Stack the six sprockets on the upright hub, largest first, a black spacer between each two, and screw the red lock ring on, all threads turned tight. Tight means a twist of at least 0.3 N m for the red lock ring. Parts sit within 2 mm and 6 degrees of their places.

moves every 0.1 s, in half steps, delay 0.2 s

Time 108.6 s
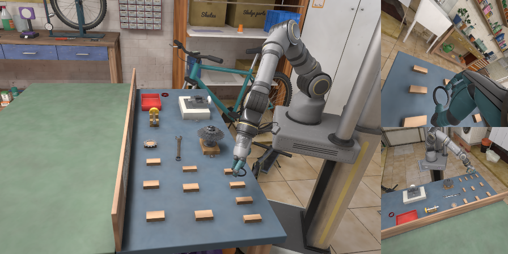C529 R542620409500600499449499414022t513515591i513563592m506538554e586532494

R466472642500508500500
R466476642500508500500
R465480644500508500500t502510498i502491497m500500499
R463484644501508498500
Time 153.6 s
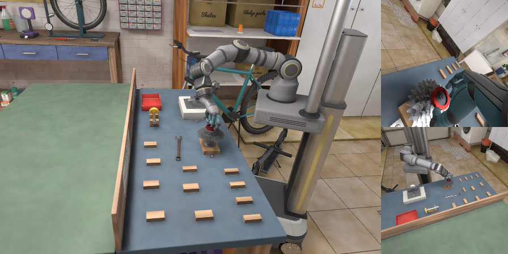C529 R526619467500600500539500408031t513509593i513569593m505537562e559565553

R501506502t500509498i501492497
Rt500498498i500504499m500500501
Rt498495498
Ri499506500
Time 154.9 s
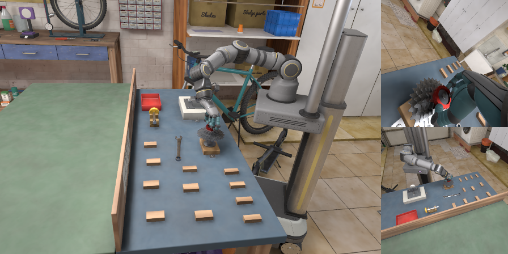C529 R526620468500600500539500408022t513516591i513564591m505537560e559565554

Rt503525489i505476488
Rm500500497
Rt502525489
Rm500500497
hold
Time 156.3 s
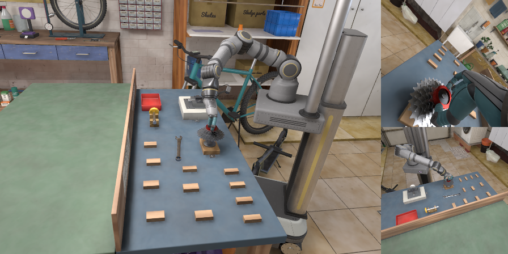C529 R527620468500600501487501401022t513516591i514564591m505538553e564551559

R501500502500586500500
R499500502500584500500
R499500502498584501500
R499500502498586501500
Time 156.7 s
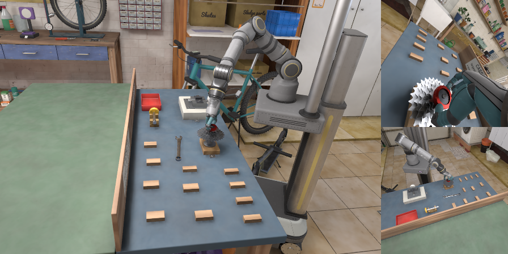C529 R527620468500600501445501416022t513516591i514564591m505538553e575535549

R499498502498586501500e583468404
R498498501499586502500
R498496501499586502500
R498496501501586502500
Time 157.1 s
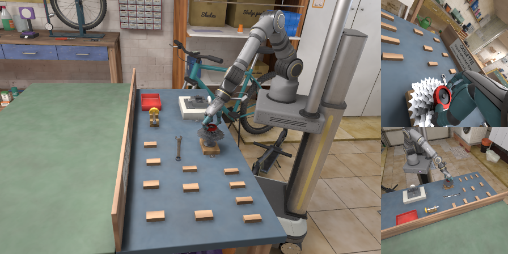C529 R527620468501600500415501448022t513516591i514564591m505538553e589529534

R498496501499586502500
R498496501499586502500
R498496501499586502500
R498498501502582501500
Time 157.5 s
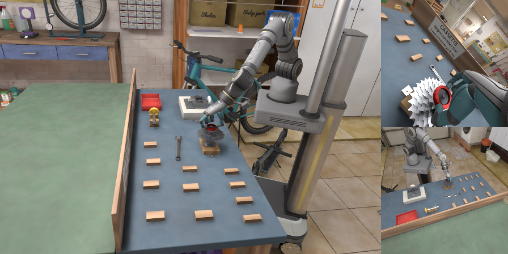C529 R527620468500600500400500491022t513516591i514563591m505538553e593530525

R499498502502560501500
R499498502502536501500
hold
R499498502500506500500
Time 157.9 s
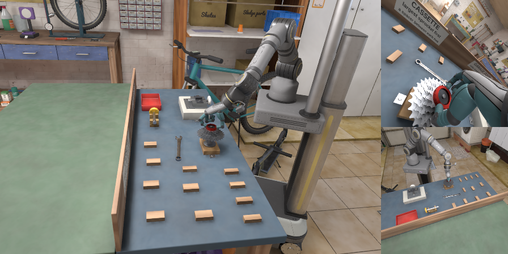C529 R527620467500600500403500526022t513516591i514563591m505538553e593535519

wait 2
R499496504t503520492i503481492
Rt501507498i501493498
R499494504500502500500t500499500i499500500
R499492502t499498500i499501500
R499486502t499498500i499502500
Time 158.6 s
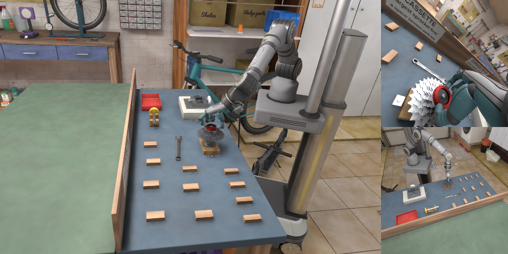C529 R527620468500600500404500529022t513516591i515563592m505538553e593535519

R499482502500494500500t499498500i500503500
R499484502500458500500t499495500i500505500m500500501
R499492502500416500500t499496500i499503500m500499505
R501496504500382500500t500498499m500498506
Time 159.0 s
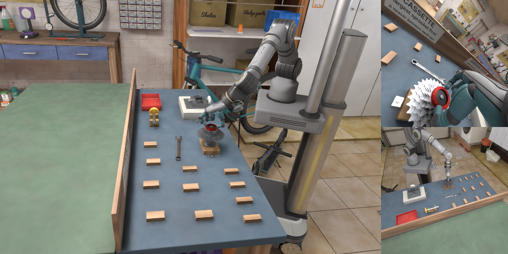C529 R527618468500600500404500528027t512513592i514566592m505538553e594534520

R503498503499366498500m500499506
R503500503499364498500t501500499m500500505
R501502502498366499500
R499500502498364501500
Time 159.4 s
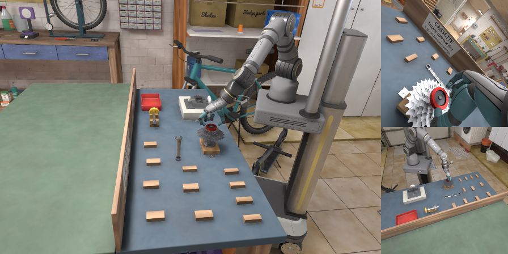C529 R527618468501600501405502470030t512510591i513569592m505536559e592528531

R498494499496362501500
R494486500494360500500e359636652
R491478502492358500500i500499499
R488478505490358499500
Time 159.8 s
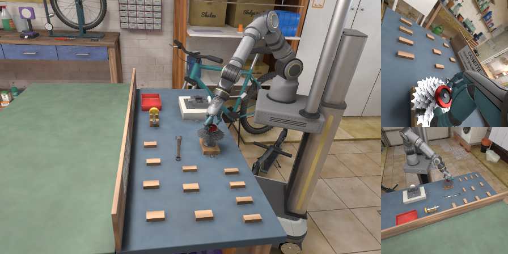C529 R528620468501600504448504415030t513510591i513569592m505537562e573538551

R489486507492360498500
R494500507492392498500
R499510504494432498500
R501514502
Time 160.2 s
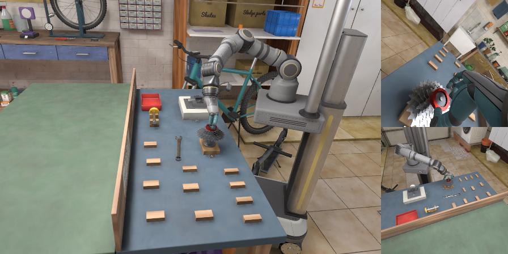C529 R527617467499600502519502402030t513510591i513568591m505537562e560561556

R501512502500488500500
R500508500
hold
R499502502
